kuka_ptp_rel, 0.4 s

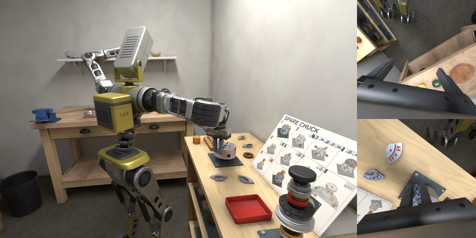R joints 85 112 -98 134 83 -80 21, 225 -418 93, 0 0 -100, -1 100 0, 17. L joints -3 131 30 102 136 -101 29, 331 316 410, 0 0 -100, 0 100 0, 110. Torso joints 435. Base. Camera -552 -799 509, 74 60 -28, 62 -78 -3

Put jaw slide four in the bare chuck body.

R: PTP_REL {A1 -0.01, A2 -2.90, A3 0.50, A4 -2.36, A5 0.95, A6 0.11, A7 0.44}
R: GRIP(32.0)
L: PTP_REL {A1 0.08, A2 -0.03, A3 -0.01, A4 0.05, A5 0.01, A6 -0.02, A7 0.03}
